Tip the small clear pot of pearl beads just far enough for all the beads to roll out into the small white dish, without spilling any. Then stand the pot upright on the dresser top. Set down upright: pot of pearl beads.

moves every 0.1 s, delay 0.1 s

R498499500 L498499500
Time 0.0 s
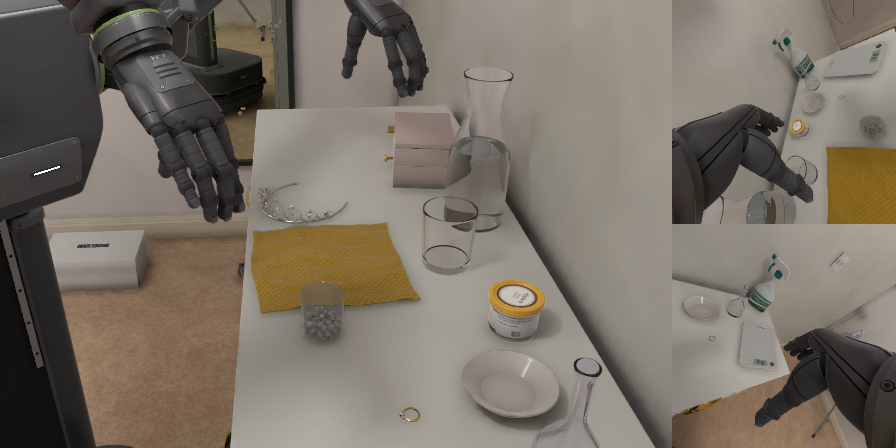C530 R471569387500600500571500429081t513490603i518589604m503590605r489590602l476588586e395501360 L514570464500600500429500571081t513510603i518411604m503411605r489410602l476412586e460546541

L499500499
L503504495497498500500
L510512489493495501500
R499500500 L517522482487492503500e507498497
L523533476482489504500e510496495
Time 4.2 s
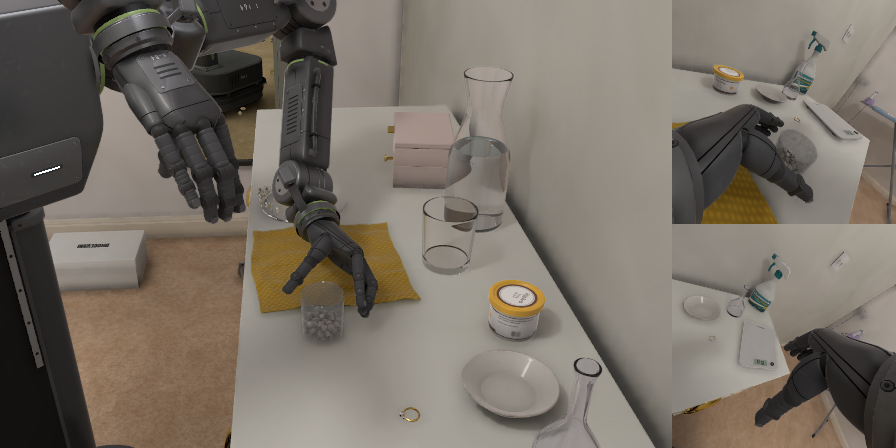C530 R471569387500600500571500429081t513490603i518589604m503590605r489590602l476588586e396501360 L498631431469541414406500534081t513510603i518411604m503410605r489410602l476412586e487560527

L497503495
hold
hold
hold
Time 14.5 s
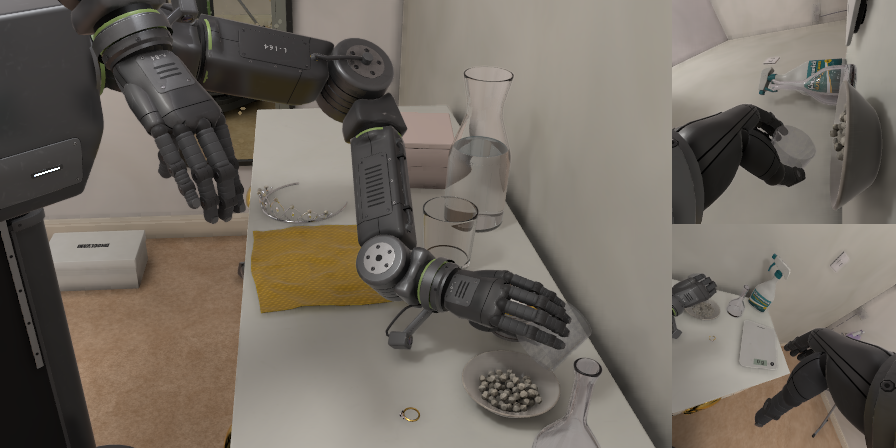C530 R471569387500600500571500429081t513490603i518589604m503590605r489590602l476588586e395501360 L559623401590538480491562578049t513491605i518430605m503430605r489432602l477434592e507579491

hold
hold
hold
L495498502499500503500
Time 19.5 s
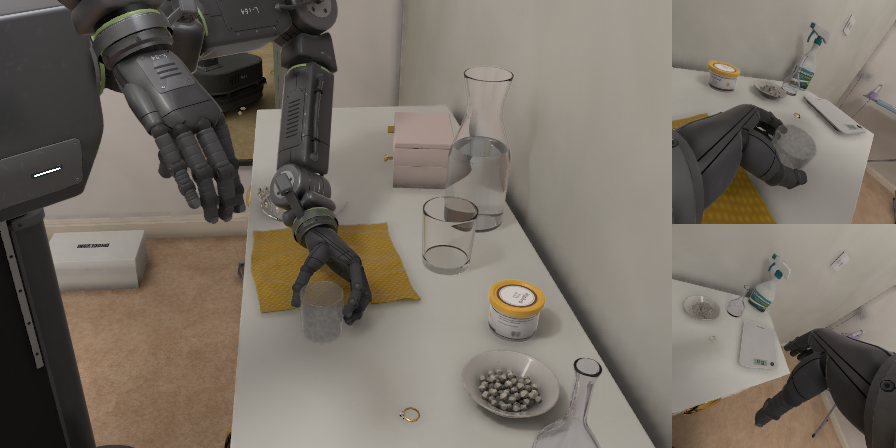C530 R471569387500600500571500429081t513490603i518589604m503590605r489590602l476588586e395501360 L497633430469545416406500535059t513496605i518424605m503425605r489426603l477427592e487563527

L500496503i500491499
L501492506r500493499
L502489510
L504483515e479490517
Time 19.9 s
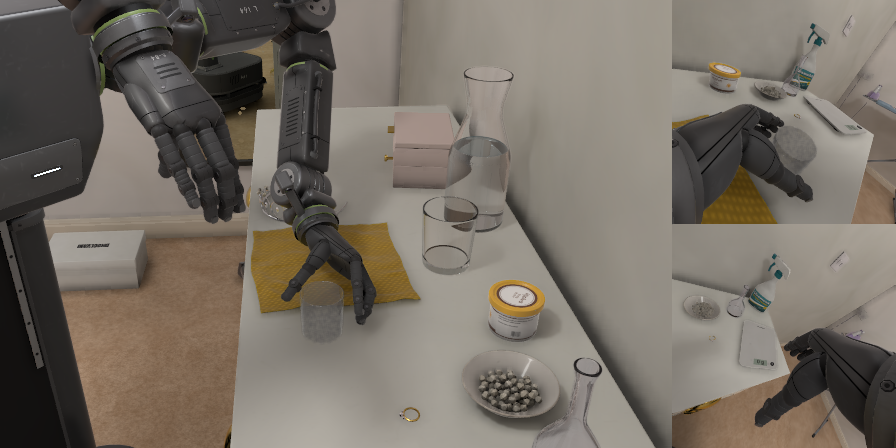C530 R471569387500600500571500429081t513490603i518589604m503590605r489590602l476588586e395501360 L498632431469545416406500535081t512510603i518411604m503411605r489412602l477414587e486562528

L506478520r500499500
L508473526
L509470529
L509469530
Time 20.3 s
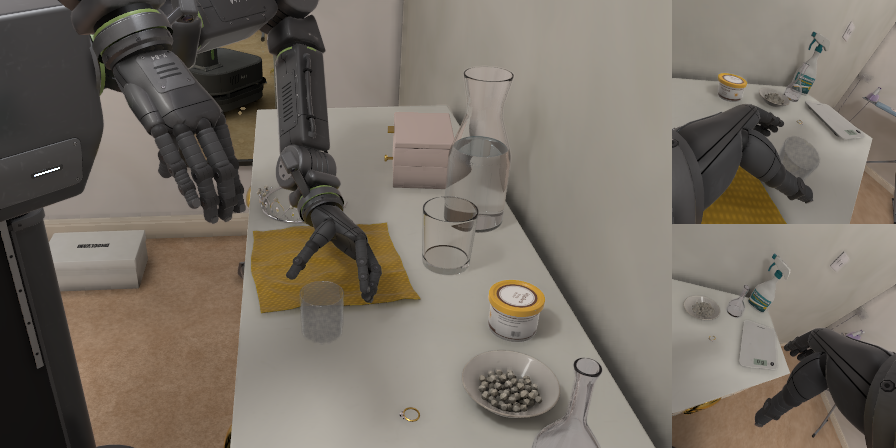C530 R471569387500600500571500429081t513490603i518589604m503590605r489590602l476588586e395501360 L500626436469545416406500535081t512511603i518411604m503410605r489410602l477414587e478558534

L509470529
L507475524
L506480519
L503487511
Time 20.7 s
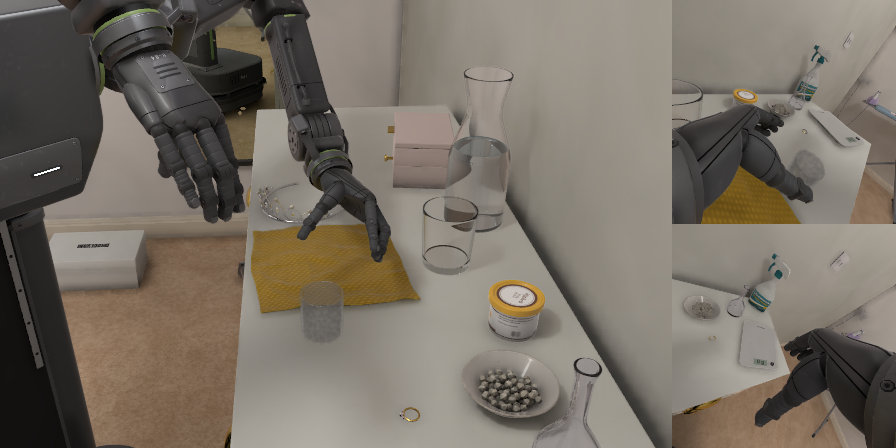C530 R471569387500600500571500429081t513490603i518589604m503590605r489590602l476588586e395501360 L503617446469545416406500534081t512511603i518411604m503410605r489410602l477414587e470547537

hold
hold
hold
hold
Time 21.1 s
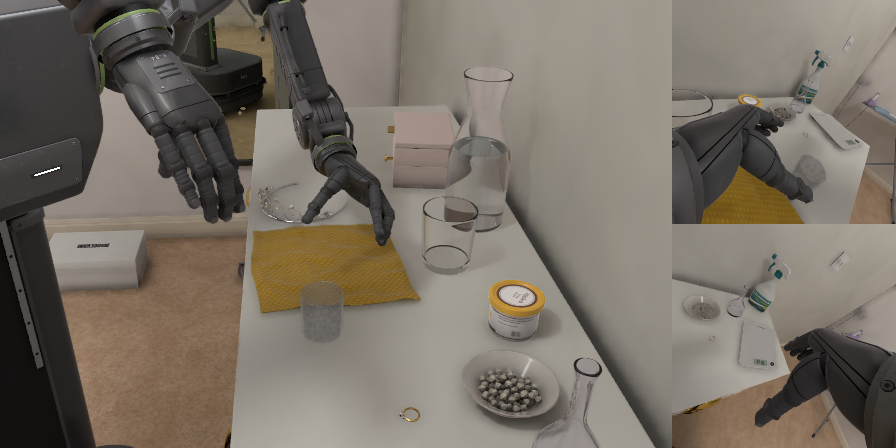C530 R471569387500600500571500429081t513490603i518589604m503590605r489590602l476588586e395501360 L504614448469545416406500535081t512511603i518411604m503410605r489410602l477414587e468543537

hold
hold
hold
hold
